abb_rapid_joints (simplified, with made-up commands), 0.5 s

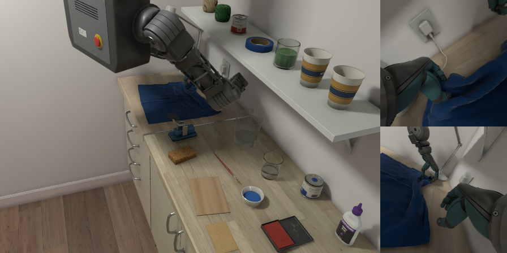R joints 34 25 -52 66 83 -36 -46, 584 -76 68, 4 25 -97, 60 77 23, 30, tips 15 24 124, 21 69 125, 4 70 125, -12 70 122. L joints 38 27 -61 60 42 -31 14, 619 176 14, 0 -4 -100, -94 35 -1, 30, tips 16 -24 123, 21 -68 125, 4 -69 124, -12 -68 122. Torso joints 581. Base. Camera -646 -1049 958, 59 57 -57, 72 -69 6
T_ROB_R: MoveAbsJ [33.6,24.7,-52.0,65.7,82.8,-36.1,-45.7], v10, fine, tool0;
T_ROB_R: g_MoveTo 30.2;
T_ROB_R: Set_thumb [14.5,24.3,124.2];
T_ROB_R: Set_index [21.1,69.2,125.5];
T_ROB_R: Set_middle [4.2,69.6,125.3];
T_ROB_R: Set_ring [-12.4,70.2,121.5];
T_ROB_L: MoveAbsJ [37.5,26.6,-60.9,60.0,42.5,-30.9,14.2], v10, fine, tool0;
T_ROB_L: g_MoveTo 29.9;
T_ROB_L: Set_thumb [15.5,-23.8,123.2];
T_ROB_L: Set_index [20.9,-68.2,124.9];
T_ROB_L: Set_middle [4.5,-69.2,124.4];
T_ROB_L: Set_ring [-12.2,-67.8,121.6];
Set_torso [581.3];
Set_base [0.0,0.0,0.0];

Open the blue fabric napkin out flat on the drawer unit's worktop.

T_ROB_R: g_MoveTo 30.5;
T_ROB_R: Set_thumb [14.7,24.7,124.3];
T_ROB_R: Set_index [21.0,69.3,125.5];
T_ROB_R: Set_middle [4.3,70.2,125.2];
T_ROB_R: Set_ring [-12.4,69.8,121.5];
T_ROB_L: MoveAbsJ [38.3,25.5,-61.1,58.1,43.2,-30.6,13.2], v20, fine, tool0;
T_ROB_L: g_MoveTo 50.3;
T_ROB_L: Set_thumb [15.3,-12.0,124.4];
T_ROB_L: Set_index [20.9,-76.4,125.9];
T_ROB_L: Set_middle [3.8,-81.9,125.7];
T_ROB_L: Set_ring [-12.3,-76.5,121.6];
